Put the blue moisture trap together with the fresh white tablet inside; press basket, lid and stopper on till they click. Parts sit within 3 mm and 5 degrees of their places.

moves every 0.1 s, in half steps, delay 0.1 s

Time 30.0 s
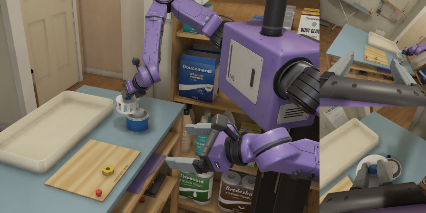C527 R471652576458567560582500557024e509560605 L513608416422533554546471584094e637608391

hold
hold
hold
hold
R511500522498500499500
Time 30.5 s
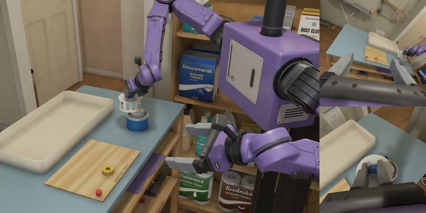C527 R472652578458567561582500557024e510561607 L513608416422533554546471584094e637608391

R522504545497500498500
R533516565495500497500
R536532567495500497500e559544583
R529550550
R516560526498500499500
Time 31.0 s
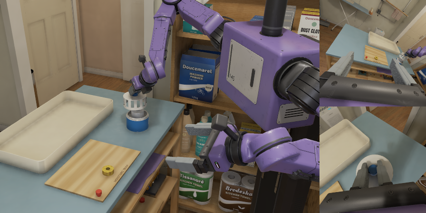C527 R478657589459570559582500557024e519567620 L513607416422533554546471584094e637608391

R505556506
R500546497
R500530497
R502516501
R504508498
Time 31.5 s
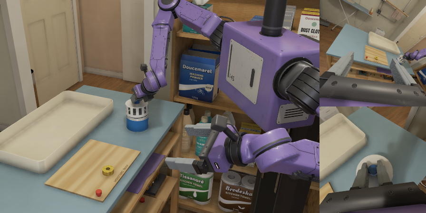C527 R478666589459570559582500557024e515570617 L513608416422533554546471584094e637608391

R505504496
R503504492
R502504494502500501500e493506495
R502506497504500501500
R503506500507500505500
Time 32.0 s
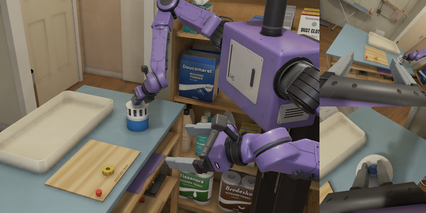C527 R479667588459569559582500557024e513571615 L513608416422533554546471584094e637608391

hold
R501502498
hold
hold
hold
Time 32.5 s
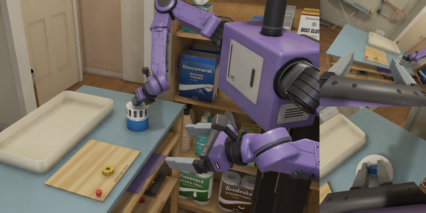C527 R479667588458567561582500557024e511571613 L513608416422533554546471584094e637608391

R500504500
R500508500
R500510500
R500514500
R500516500
R499518502
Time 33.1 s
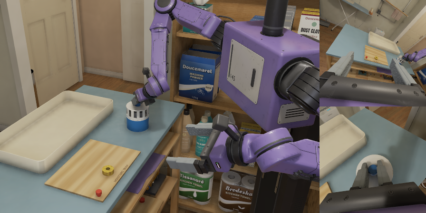C527 R479668588457566562582500557024e510571612 L513608416422532554546471584094e637608391

hold
hold
hold
R500510503
R500504503
R500496503
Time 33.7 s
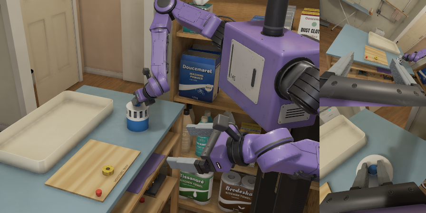C527 R479668588457566562582500557024e510571612 L513608416422532554546471584094e637608391

R500488500
R500486500
hold
hold
hold
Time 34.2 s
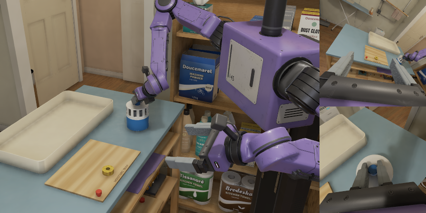C527 R479666588458567561582500557024e512570614 L513608416422533554546471584094e637608391

hold
hold
R500506500
R503512500
hold
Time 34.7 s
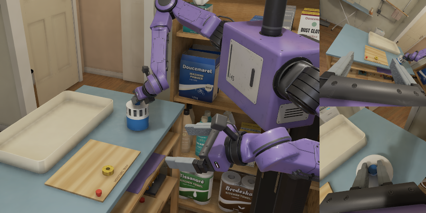C527 R479667588458567561582500557024e511570613 L513608416422533554546471584094e637608391

R500506500
hold
hold
hold
R500500500500500500520
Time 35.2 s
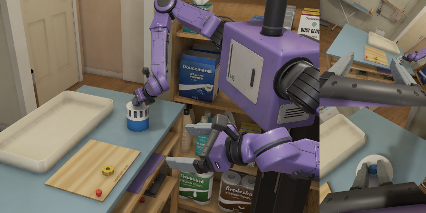C527 R479668588458567561582500557024e510570612 L513608416422533554546471584094e637608391

R501496498e504504505
R506484492
R511472478
R515456452495500497500
R512450423492500494500e484466464
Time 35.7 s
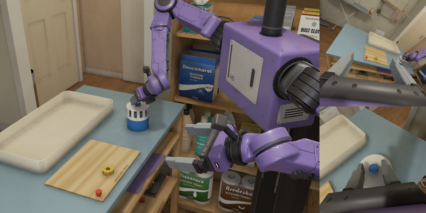C527 R481664585458568561582500557044e511568612 L513608416422533554546471584094e637608391

R498460396484502491500e472470446
R484476376481502489500e461480431
R472492366476504486500e458490424
R466502361474504484500e458500424
R464504360472504485500e463508425
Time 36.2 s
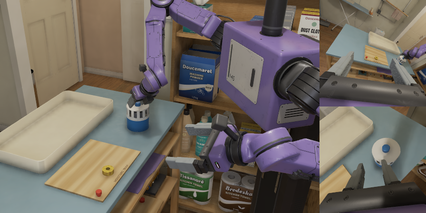C527 R478659561465578552583501555044e503564598 L513608416422533554546471584094e637608391

R463506359472504485500e466512427
R463504359472504485500e469518427
R463504359473504486500e471522426
R463504359473504486500e474524426
R463506359473504486500e477530425
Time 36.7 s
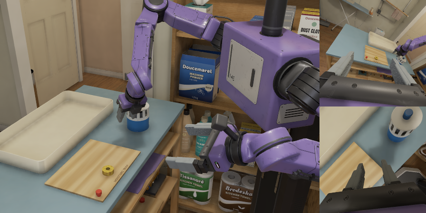C527 R470659532475589538585502552044e497567582 L513608416422533554546471584094e637608391

R463504359472504485500e480534425
R463504359472504485500e484536425
R461508360472504485500e486546422
R461516360473504486500e491552415
R463530364473504486500e496560412
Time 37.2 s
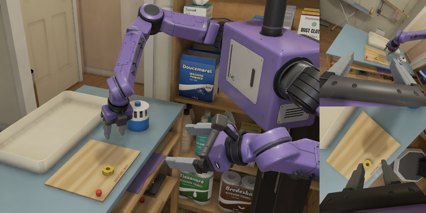C527 R462661503486597521587501549044e493575565 L513608416422533554546471584094e637608391

R466542368473504486500e501572408
R469556378475504487500
R471564389475504487500
R475562407479504488500
R478554423482502490500
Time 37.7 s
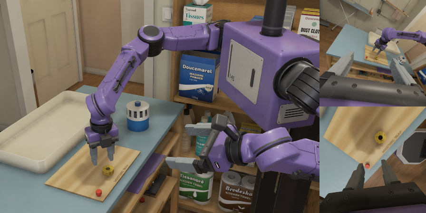C527 R456671479498600505589500546044e495590546 L513608416422533554546471584094e637608391

R486534451488502496500
hold
R497506493
hold
hold
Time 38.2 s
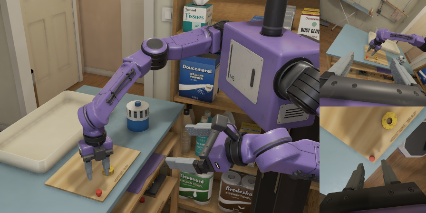C527 R454675472500600500589500545044e498595539 L513608416422533554546471584094e637608391

R497500500500500500500
hold
R500500500
hold
hold
Re501482491
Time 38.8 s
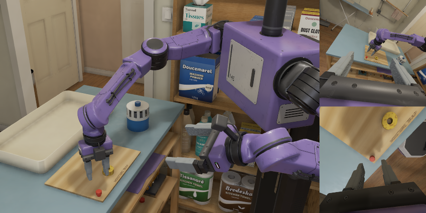C527 R454676472500600500589500545044e498595539 L513608416422533554546471584094e637608391

Re503470485
R498500499e509458477
Re511458474
Re511462471
Re515464472 Le500504500
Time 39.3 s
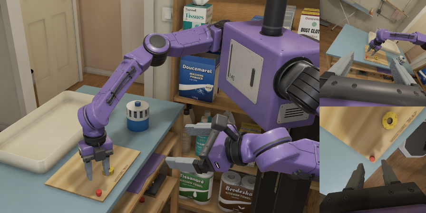C527 R454676472500600500589500545044e500588535 L513608416422533554546471584094e637608391

Re517468473
R499498502e517472473
hold
hold
hold
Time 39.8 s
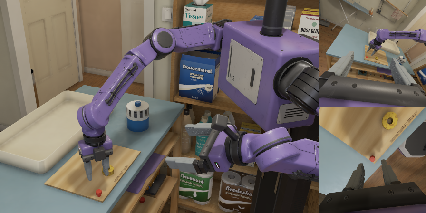C527 R454676472499600500589500545044e502584530 L513608416422533554546471584094e637608391

hold
R500524500
R498550499498500499500
R498572499
R496576499
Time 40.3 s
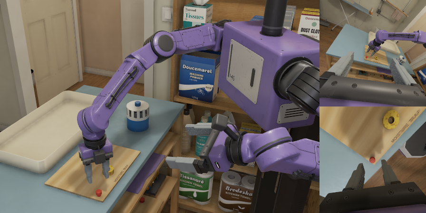C527 R454682472500600500589500545044e503589529 L513608416422533554546471584094e637608391

R497566500
R500552500
R500530500
hold
R500504500
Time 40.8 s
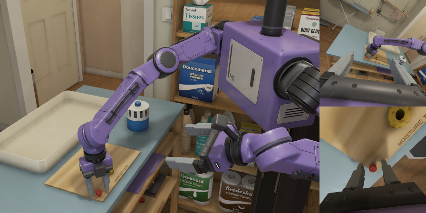C527 R454692472500600500589500545044e506600527 L513608416422533554546471584094e637608391

hold
hold
hold
R500500500500500500460
R500500500500500500460
R500500500500500500460
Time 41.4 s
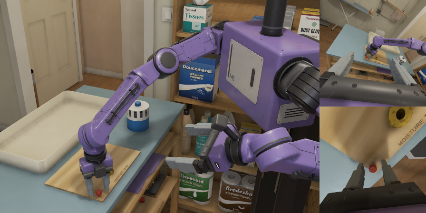C527 R454692472500600500589500545026e506600527 L513608416422533554546471584094e637608391

R500500500500500500482
R500500500
hold
R500490500
R500470500
R499440502
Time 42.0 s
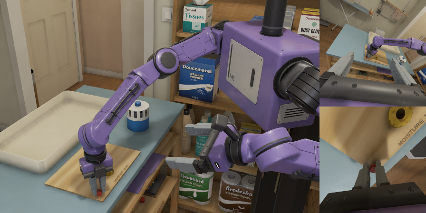C527 R454691472500600500589500545018e505598527 L513608416422533554546471584094e637608391

R499408502
R501384506
R502368511
R504370532
R508384565
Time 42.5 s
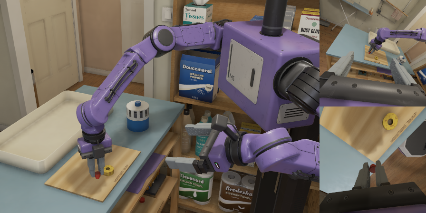C527 R454668474499600499589501545018e502577533 L513608416422533554546471584094e637608391

R514414598
R519448623e494402603
R520478639e496424607
R521496644e499440609
R520504646e504450606
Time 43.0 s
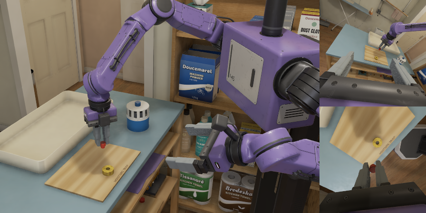C527 R457657497499600499589501545018e501556553 L513608416422533554546471584094e637609391

R521508644e508458603
R521508647e514464602
R521508647e518470603
R521508647e524476602
R521508644e526482602
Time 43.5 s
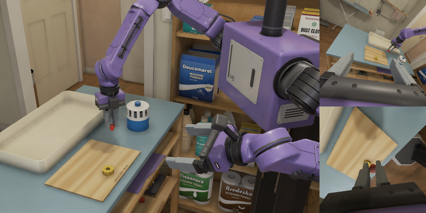C527 R461658527500600499589501545018e504548574 L513608416422533554546471584094e637609391

R521508644e532486601
R520506646503500500500e536492601
R521508647
R521508647
R521508647
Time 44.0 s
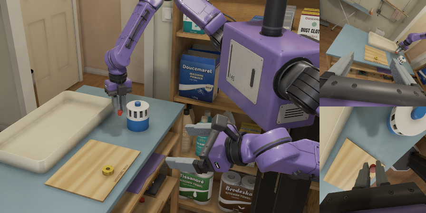C527 R465660557499600499589501545018e512546596 L513608416422533554546471584094e637609391

R521508647
R521508647
R520508646e564518587
R520508639e562520575
R519508626e555516558
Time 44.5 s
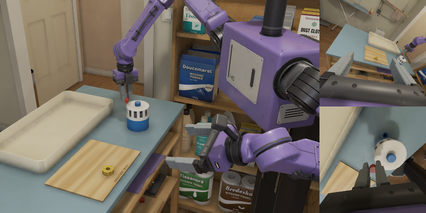C527 R469661586499600499589501545018e525549614 L513608416422533554546471584094e637609391

R517508608e537502531
R513506585e521490508
R509502560e510486497
Re503490495
hold
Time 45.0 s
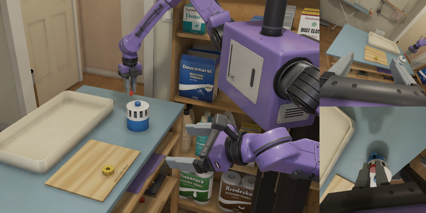C527 R472662602500600500589500545018e530548618 L513608416422533554546471584094e637608391

R499500504
hold
hold
R502526497e479502485
R505554493e461512480
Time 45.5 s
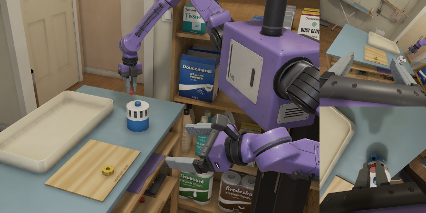C527 R472663603500600500589500545018e530548618 L513608416422533554546471584094e637608391

R506578492
R505582493
R503570495
R504554498
R504536498
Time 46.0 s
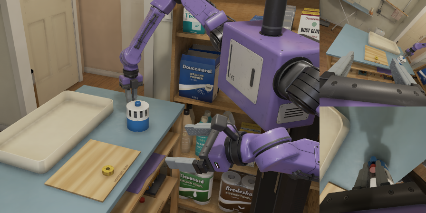C527 R473678602500600500589500545018e520555615 L513608416422533554546471584094e637608391

R501524498
R500518500
R500514500
R502512501
R500506500
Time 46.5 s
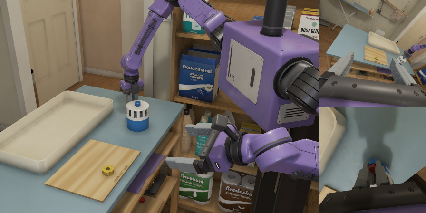C527 R473682602500600500589500545018e518557615 L513608416422533554546471584094e637608391

hold
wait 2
R500504500
R501510498
R501514498
R501518498
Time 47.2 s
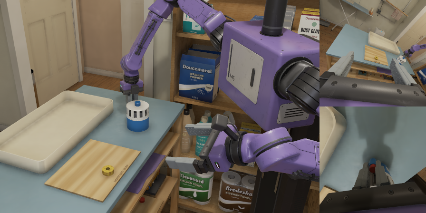C527 R473682601500600500589500545018e518557614 L513608416422533554546471584094e637608391

R501522498
hold
R501522498
hold
hold
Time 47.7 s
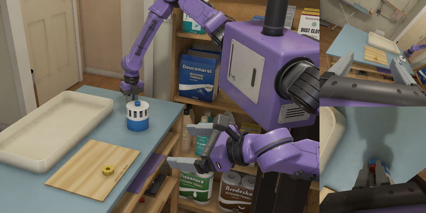C527 R473683601499600500589501546018e517558614 L513608416422532554546471584094e637608391

hold
hold
R502512501
R500504503
R500498503
R499492502
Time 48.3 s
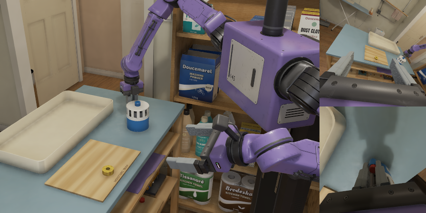C527 R473683601500600500589500545018e518558614 L513608416422533554546471584094e637608391

hold
R500492500
hold
hold
hold
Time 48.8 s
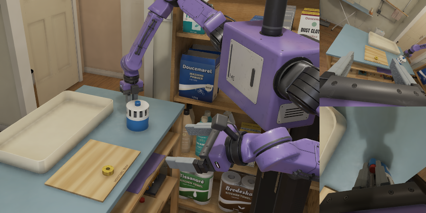C527 R473682601500600500589500545018e518557614 L513608416422533554546471584094e637608391

hold
R500504500
R500506500
hold
R502504501
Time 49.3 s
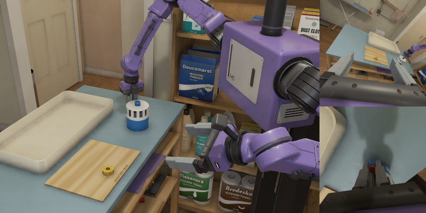C527 R473683602500600500589500545018e518558614 L513608416422533554546471584094e637608391

hold
hold
hold
R500500500500500500532
R500496500
